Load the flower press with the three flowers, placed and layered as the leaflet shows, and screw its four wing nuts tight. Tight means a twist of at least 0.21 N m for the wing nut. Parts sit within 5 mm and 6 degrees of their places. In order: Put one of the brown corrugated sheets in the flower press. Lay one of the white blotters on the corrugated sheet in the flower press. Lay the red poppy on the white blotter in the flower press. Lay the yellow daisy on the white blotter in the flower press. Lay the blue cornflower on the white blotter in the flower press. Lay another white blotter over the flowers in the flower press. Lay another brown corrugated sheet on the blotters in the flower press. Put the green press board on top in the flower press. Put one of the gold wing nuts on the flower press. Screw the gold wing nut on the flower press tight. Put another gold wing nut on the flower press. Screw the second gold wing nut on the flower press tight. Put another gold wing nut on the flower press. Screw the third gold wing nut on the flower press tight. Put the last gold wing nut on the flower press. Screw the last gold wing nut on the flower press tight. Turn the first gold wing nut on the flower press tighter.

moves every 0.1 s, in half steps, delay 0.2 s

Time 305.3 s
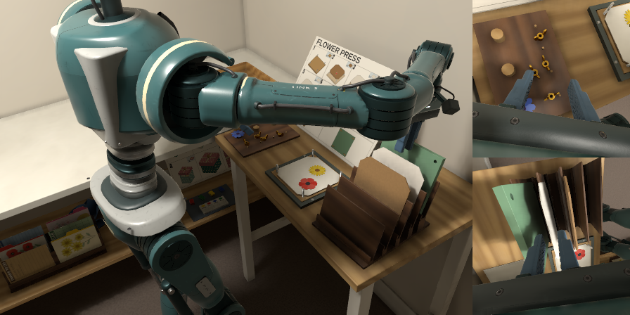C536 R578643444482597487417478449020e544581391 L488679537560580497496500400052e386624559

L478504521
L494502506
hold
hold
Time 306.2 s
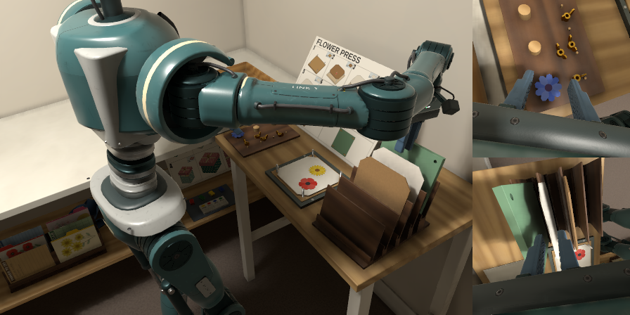C536 R578643444482597487417478449020e544581391 L480684544560580499500499400052e377619560

hold
hold
L500500500501500502497
hold
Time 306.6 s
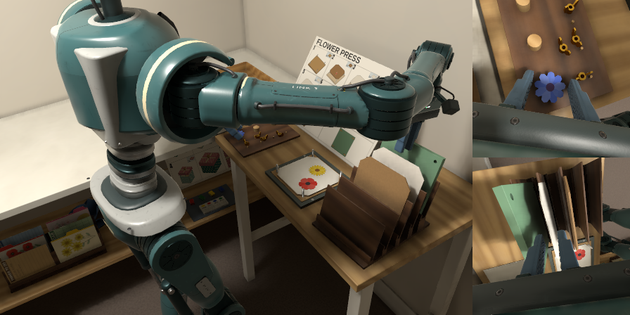C536 R578643444482597487417478449020e544581391 L480688544560580499500499400052e377621558

L500500500500500500497
hold
L500500500500500500497
hold
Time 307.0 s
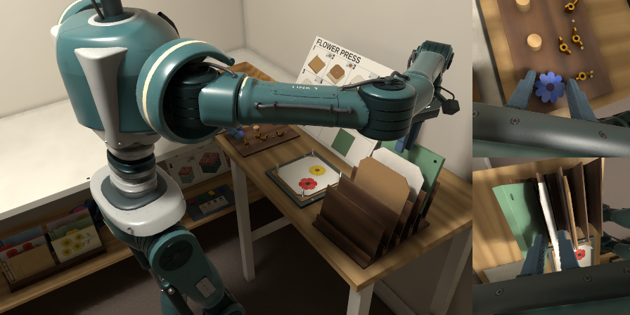C536 R578643444482597487417478449020e544581391 L480688544559581500500500400046e377621558

L500500500500500500497
hold
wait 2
L502474499
L508450490500502500500e502482515
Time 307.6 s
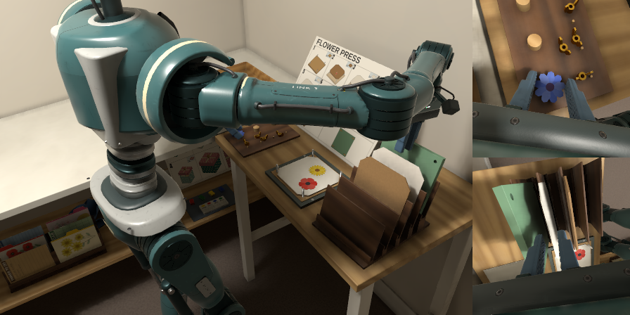C536 R578643444482597487417478449020e544581391 L480688544559581500500500400043e377621558

L530450461502510499500e526496512
L551462431500520500500e552522501
L566476412500524500500e571538489
L571488406500524500500e583540482
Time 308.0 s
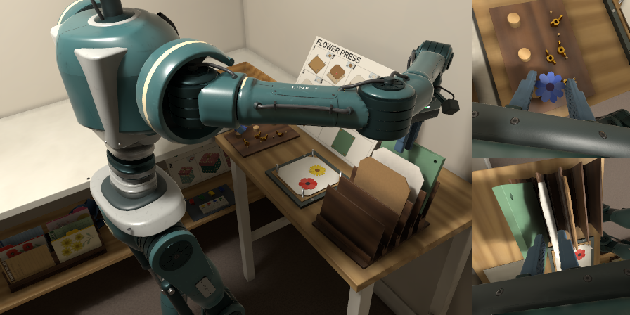C536 R578643444482597487417478449020e544581391 L485680538560580497495500400043e379620560

L572496404499526498500e589536476
L571498402499526498500e591532472
L570502405500524500500
L570504405500526500500
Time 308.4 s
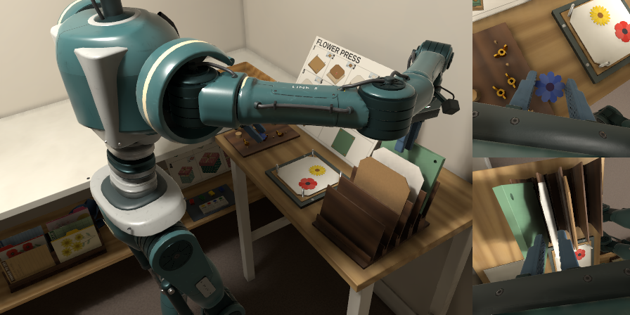C536 R578643444482597487417478449020e544581391 L500677518558580485476500403043e397628557

L569508406499526498500
L564510413499524498500
L553506430499518498500
L535504450500512500500
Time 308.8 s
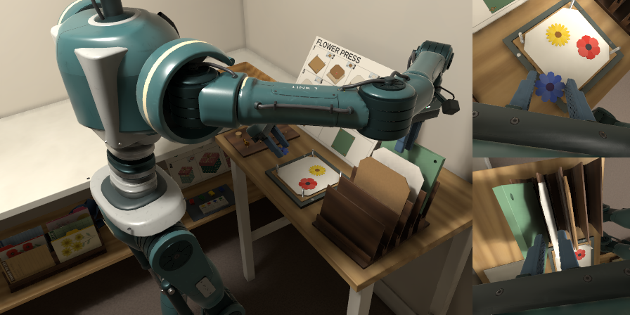C536 R578643444482597487417478449020e544581391 L515679497555580474458500409043e417633548

L516502476500506500500
hold
hold
hold
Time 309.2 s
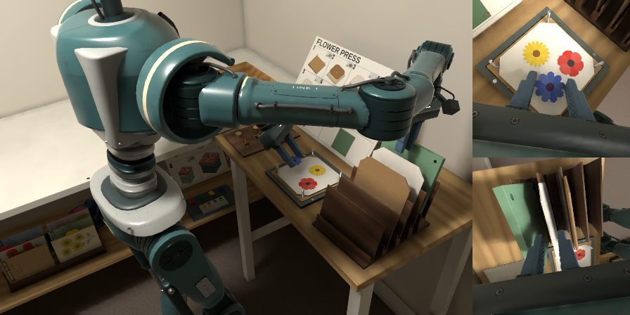C536 R578643444482597487417478449020e544581391 L522679488552580470451500413043e428634542

hold
L500524500
L502544499
L500544500
L501530502
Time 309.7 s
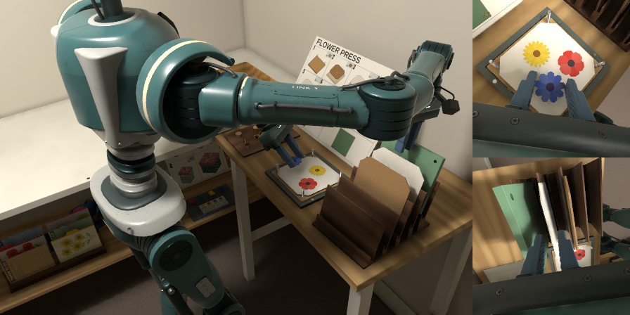C536 R578643444482597487417478449020e544581391 L522681488553580470451500413043e428634542

L500516500
hold
L500500500
hold
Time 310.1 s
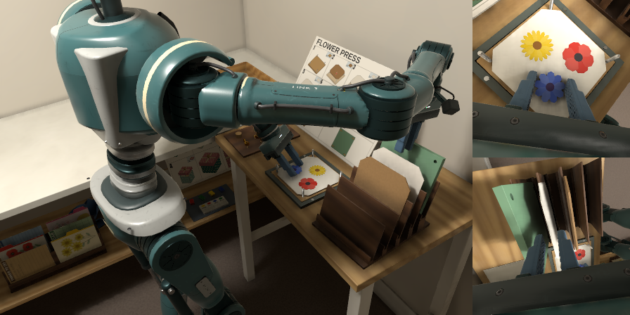C536 R578643444482597487417478449020e544581391 L522688488553580470451500413043e427636540

L500500500500500500509
L500500500
hold
hold
L500494500
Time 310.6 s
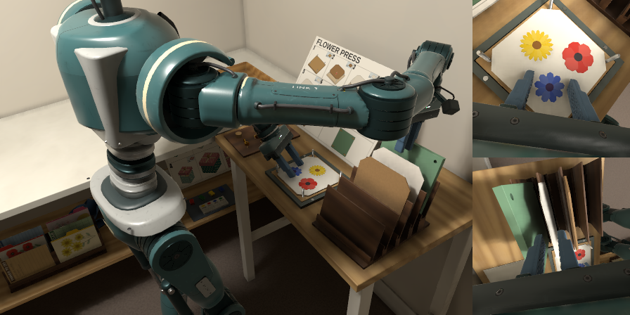C536 R578643444482597487417478449020e544581391 L522688488553580470451500413052e427636540

L500472500
L501446502
L499428506
L497418511499500498540
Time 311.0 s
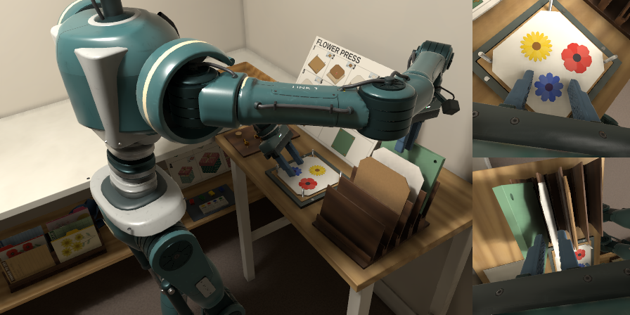C536 R578643444482597487417478449020e544581391 L522686488553580470451500413052e427635540

L495406526496502493540
L492398545493504488540
L488392561492506484540e466454563
L487390567491506482539
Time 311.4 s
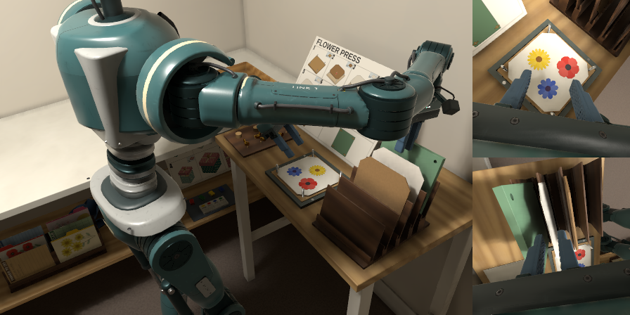C536 R578643444482597487417478449020e544581391 L522668491554578469450500413062e427631546

L488392568489506483500
L488398564491506485500
L491420550493506488500
L493446535495504491500
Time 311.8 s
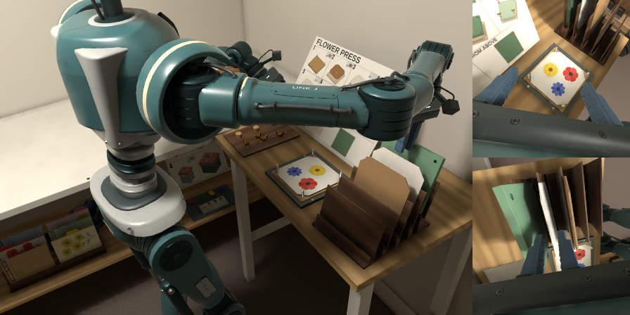C536 R578643444482597487417478449020e544581391 L519644505562568462447501415098e419621559

L497474518497502495500
hold
hold
L502500499
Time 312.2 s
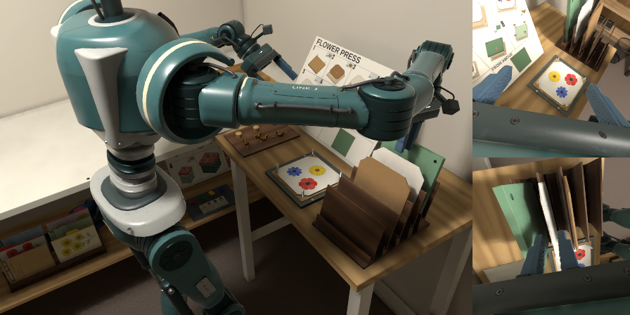C536 R578643444482597487417478449020e544581391 L517631513566562457445501417110e414616564

R500504500
R496520500499500503500 L500500500
R493536500498500504500
R492540498
R492536495
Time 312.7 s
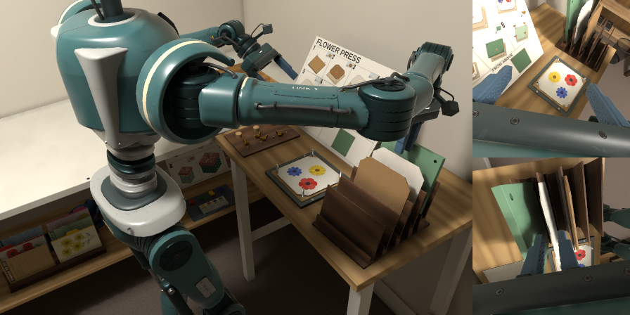C536 R578645444481597487417477449020e544581391 L518631513566562457445501417110e414616564

R495522496
R499508498501500502500
hold
R500500500500500500480
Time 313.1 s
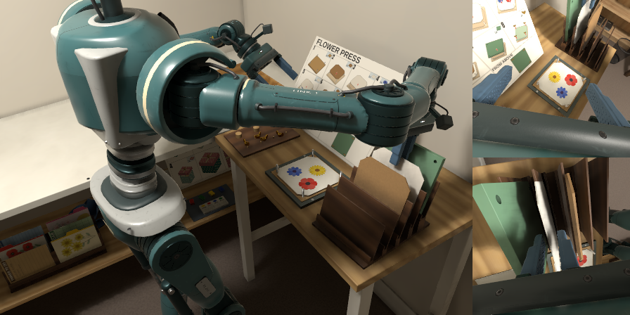C536 R576652443480597486417476449020e544584392 L518631513566562457445501417110e414616564

hold
R500500500
hold
R501496502
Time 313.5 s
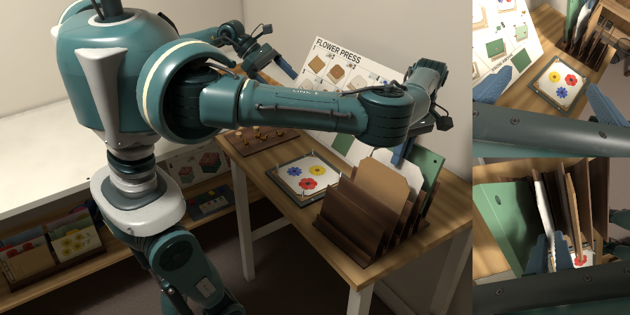C536 R576652443480597486417475449007e544584392 L518631514566562457445501417110e414616564

R501478502502500499500
R501456502504500495500
R497434499507500489500
R492420495510500482500
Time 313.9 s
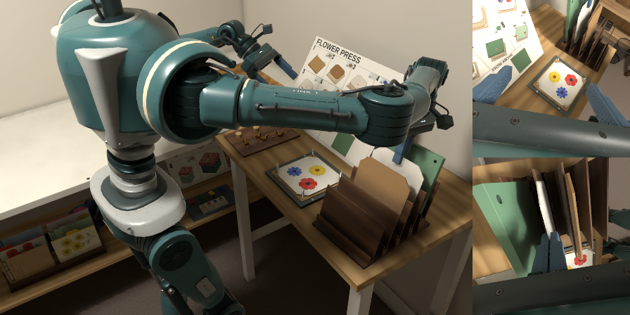C536 R577650444480597487417476449000e544584391 L518631514566562457445501417110e414616564

R489414493512500478500
R486414492514500477500
R482416490516498473500
R481422488516498473500
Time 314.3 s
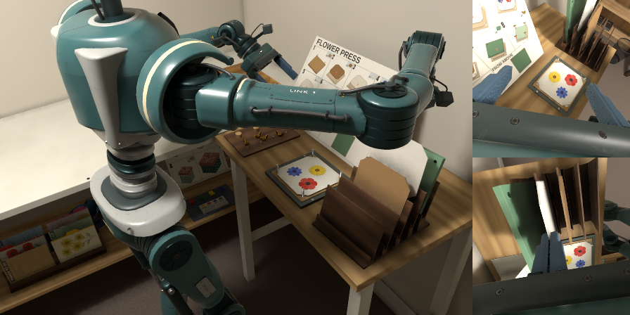C536 R575634443492600494415490448000e541578382 L518631514566562457445501417110e414616564

R485438491515500479500
R489456493511500484500
R493478497
hold
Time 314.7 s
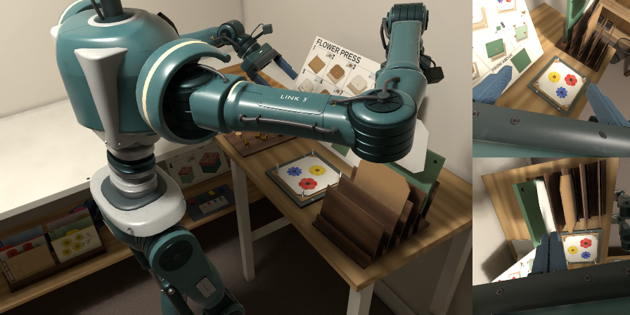C536 R572617441512599506416513448000e536574370 L518631513566562457445501417110e414616564

hold
hold
B499500500
B491504500
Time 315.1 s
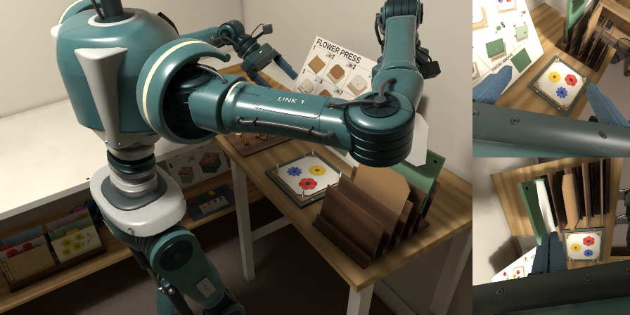C536 R571614440515599508416517448000e535574368 L518631514566562457445501417110e414616564

B478511500
B464517501
B456521501
B456521501
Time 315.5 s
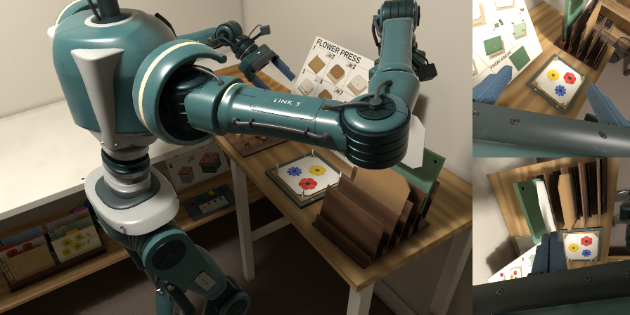C536 R567615440514599508416516448000e530574367 L514632513565562457445500417110e409616563

B462518500
B474513500
B489506500
hold
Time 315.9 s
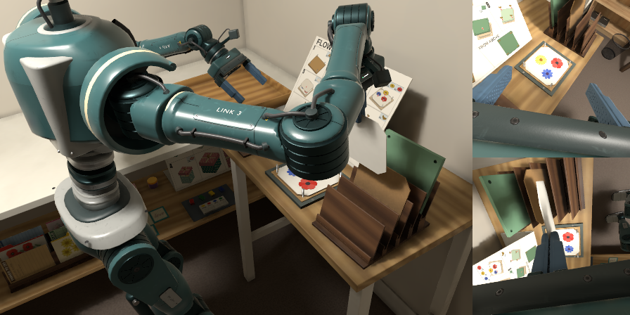C536 R546614435515599508417517447000e511574363 L493631508566562457445501416110e389616558

hold
hold
hold
hold
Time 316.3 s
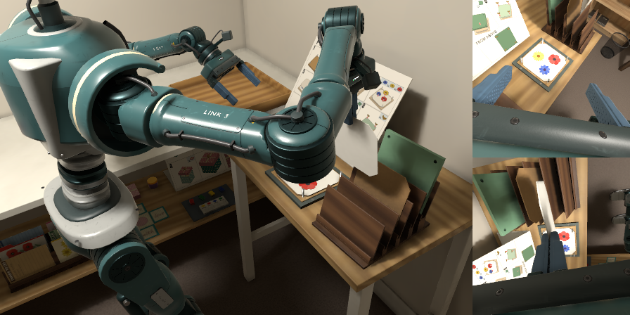C536 R544615435515599508416517448000e508574362 L490632508566562457445501416110e386616558

hold
hold
hold
R495506508510502508500
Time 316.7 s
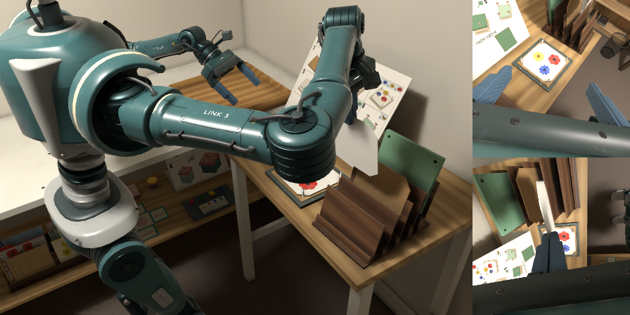C536 R544615435515599508417517448000e508574362 L490631508566562457445501416110e386616558

R492514517523504519500
R488522526534506528500
R481526530541508536500
R478528533546512540500
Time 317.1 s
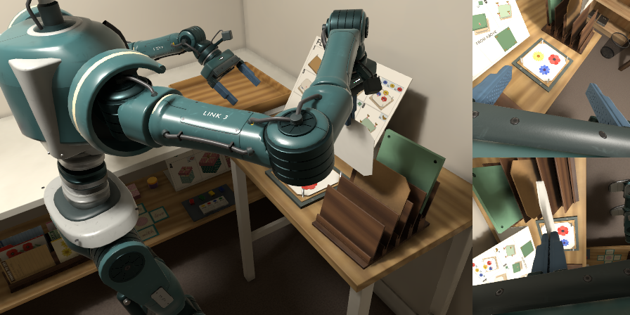C536 R543616437508598516415515450000e507575361 L490631508566562457445501416110e386616558

R477528531547514542500
R474530530545518543500
R472530527543520544500
R473530524543522544500
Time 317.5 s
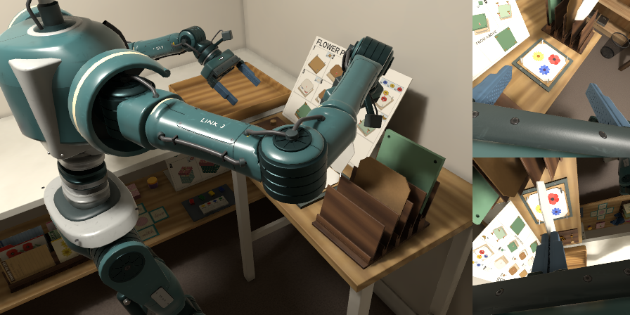C536 R538622444484587547408504461000e504579356 L490631508566562457445501416110e386616558

R471532522542524545500
R471532518539528544500
R473532517538530542500
R473532517536530543500
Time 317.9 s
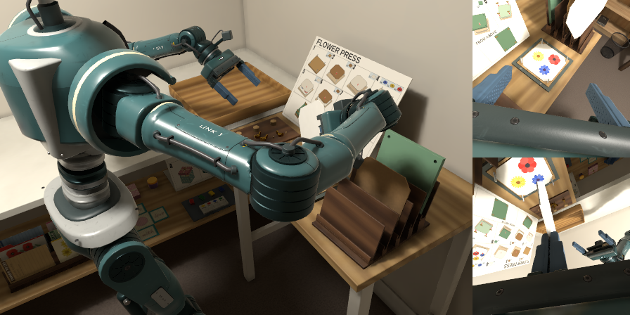C536 R532629449470559575405483475000e500582352 L490631508566562457445501417110e386616558

R472534515536532543500
R473536517536534543500
R476538515533536543500
R479540515531538542500
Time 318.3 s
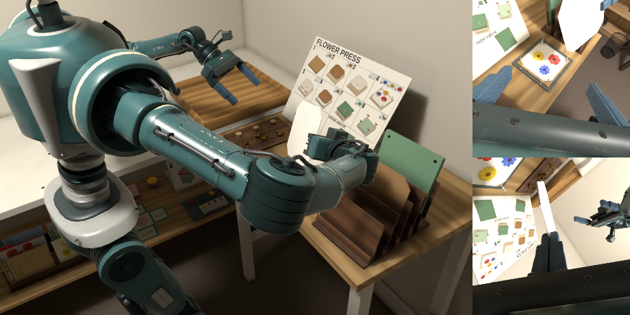C536 R526636453476527593410458489000e498586350 L490631508566562457445501416110e386616558

R480540517531538542500e503544517
R483542518530540540500
R484544519530542540500
R486548523527544540500
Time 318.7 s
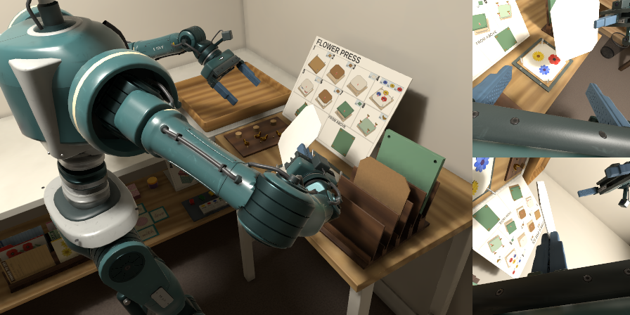C536 R521645456499499600426433499000e498594352 L490631508566562457445501417110e386615558

R490548525524544539500
R492552529522546540500
R496556531521548541500
R497556537520548540500
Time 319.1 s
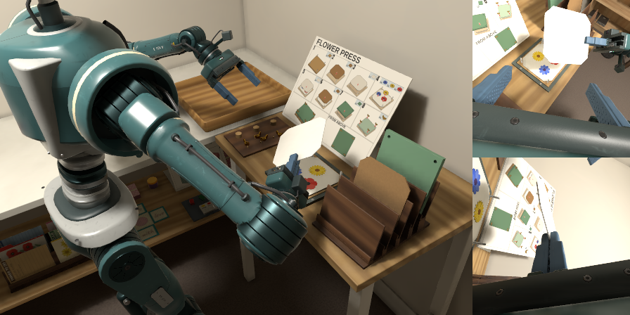C536 R517656461534484593450414504000e496610358 L490631508566562457445501416110e386615558

R499556540516548537500e460588565
R502558546513550537500e456584577
R505554546510548536500
R503544538506538529500
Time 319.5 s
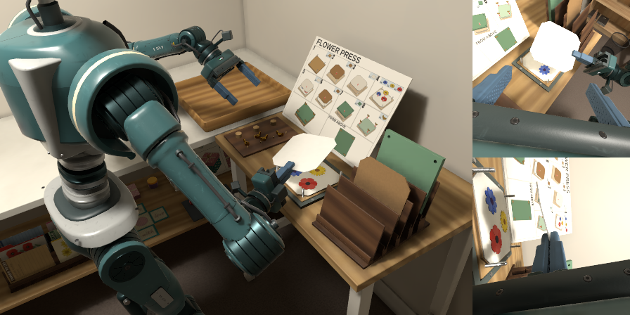C536 R516668469568487572478402503000e488630370 L490631508566562457445501416110e386616558

R502530527503526520500
R501514513501512509500
R500504504
hold
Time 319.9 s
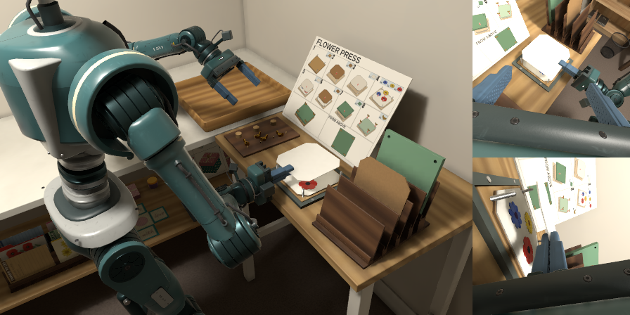C536 R517678477587500548500400501000e478643384 L490631508566562457445501416110e386616558

hold
R500500500500500500500
hold
R501498502
hold
R501498502
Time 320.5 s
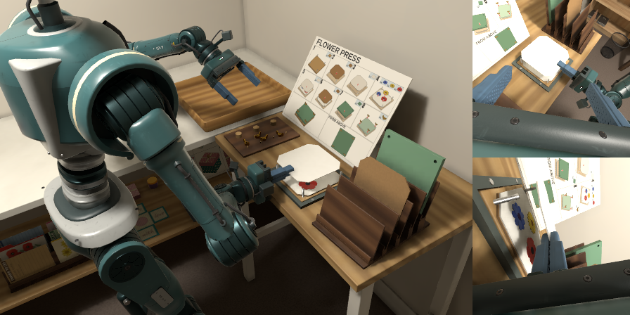C536 R517678477588501547501400501000e478644385 L490631508566562457445501416110e386616558

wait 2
R500500500495500508500
R501504497491500515500
R501516497492500514500
R501526497495500508500
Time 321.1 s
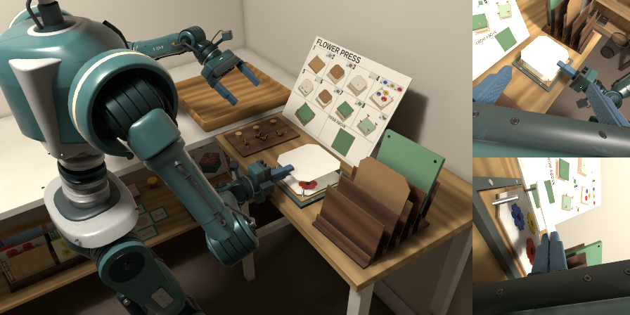C536 R517678478588504547503400502000e478643385 L490631508566562457445501416110e386616558

R500530500
R500528500
R500518500
hold
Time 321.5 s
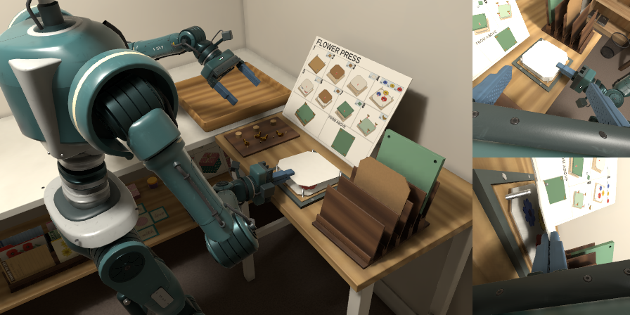C536 R517683477588512547510401507000e478643385 L490631508566562457445501416110e386616558

R500502500
hold
hold
hold
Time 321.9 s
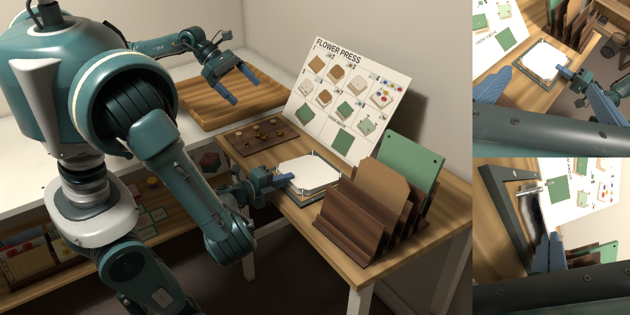C536 R517685477588512547510401507000e477644385 L490631508566562457445501416110e386616558

R500500500500500500512
hold
hold
hold
R491500496e505496497
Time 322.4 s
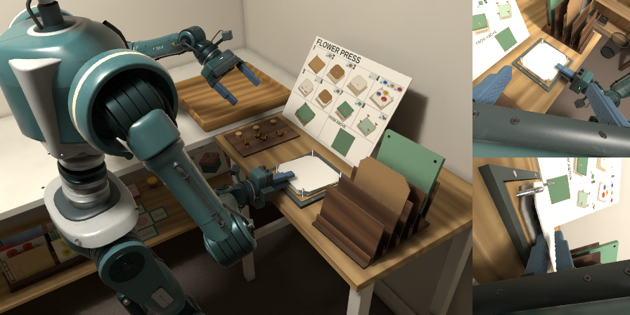C536 R517685477588512547510401507012e477644385 L490631508566562457445501416110e386616558

R475498487
R464488480502500496500
R460470478505498490500
R478446469509486485500
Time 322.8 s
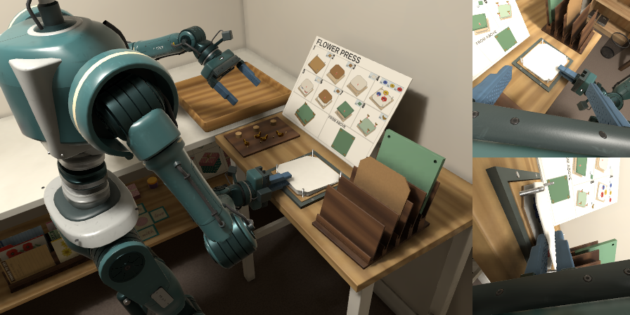C536 R514685475588512547510401506012e477644385 L490631508566562457445501416110e386616558

R508428455509466485500
R527422445504450483500
R536424445500442481500
R537432449496440479511
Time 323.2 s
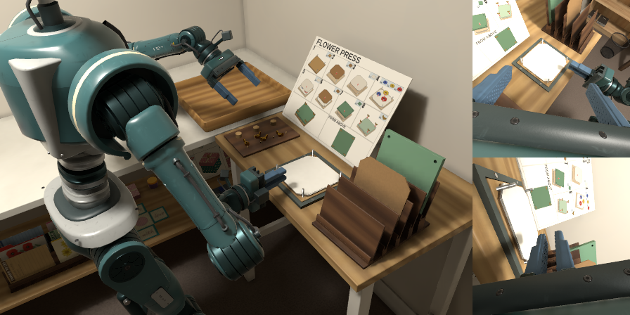C536 R512672467579500562499400501012e480638373 L490631508566562457445501417110e386616558

R536440452494442475500
R534446456494444471500
R532452457492448465500
R530458461489450462500
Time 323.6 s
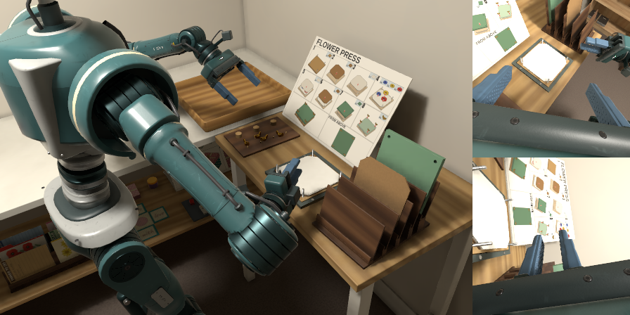C536 R520658456545492589482402500023e493612355 L490631508566562457445501416110e386616558

R527462464487452461500
R523470469486454459500
R524474471484456458500
R526478474483458457500
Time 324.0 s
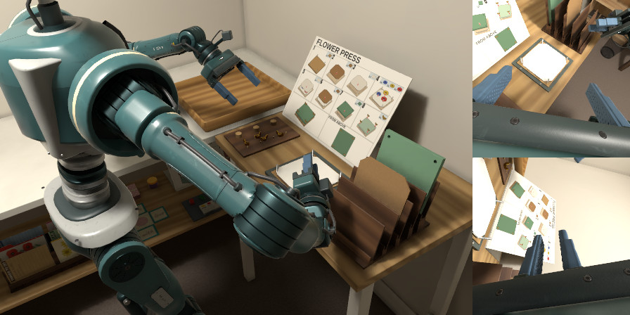C536 R526649448507493600456410497023e496597351 L490631508566562457445501416110e386616558

R526482477480460456500
R525486480477460455500
R527490483476462454500
R529494487474464455500
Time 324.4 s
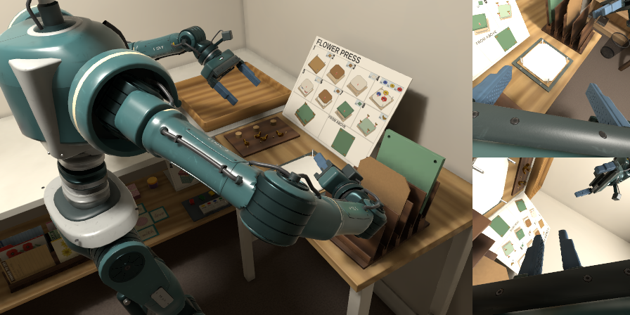C536 R532644442476510597431428491023e498593352 L490631508566562457445501416110e386616558

R532496487473466456500
R535498488468466456500e525482529
R537500491467468457500
R539500495465468458500
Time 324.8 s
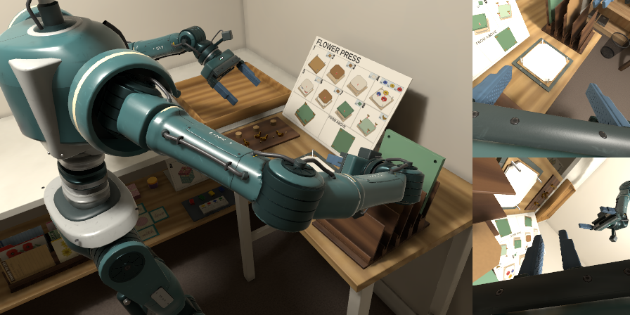C536 R539643439460539583414452481023e502591356 L490631508566562457445501416110e386616558

R540502496463468459500
R546502498461470460500
R548502498458470462500
R549502500456470466500
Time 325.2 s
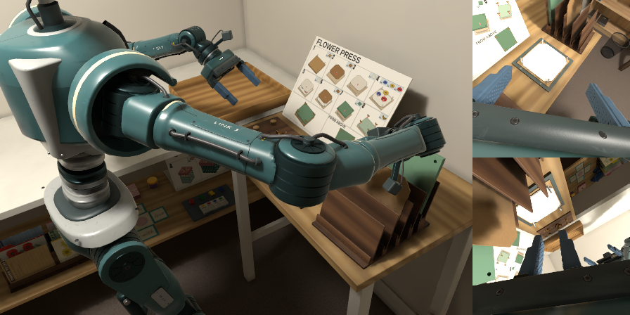C536 R548643438460571557409473470023e508587364 L490631508566562457445501416110e386616558

R553504502455472469500
R554506504453472470500
R555508506453472473500
R550510504457478480500
